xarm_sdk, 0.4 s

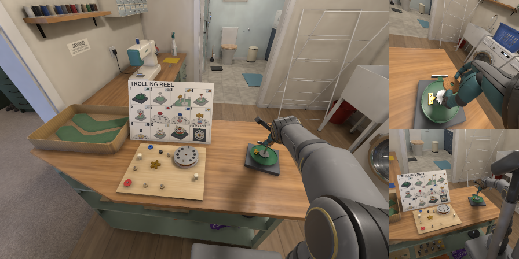R 507 -99 116, 28 20 -94, 60 -80 0, 21, tips 14 16 91, 14 61 92, 5 37 56. Base. Camera 24 166 567, 76 7 -64, 9 -100 0
arm.set_servo_cartesian([507.2, -99.3, 116.2, 179.7, -20.2, 37.1])
arm.set_gripper_position(217)
arm.move_thumb(14.1, 15.8, 90.9)
arm.move_index(14.2, 61.3, 92.1)
arm.move_middle(5.4, 36.6, 55.7)
base.move(0.0, 0.0, 0.0)

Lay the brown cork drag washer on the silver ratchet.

arm.set_servo_cartesian([505.8, -101.8, 108.3, 179.7, -20.2, 37.0])
arm.set_gripper_position(175)
arm.move_thumb(13.9, 18.2, 90.0)
arm.move_index(14.7, 56.7, 90.8)
arm.move_middle(5.4, 37.1, 55.4)
base.move(0.1, 0.0, 0.0)
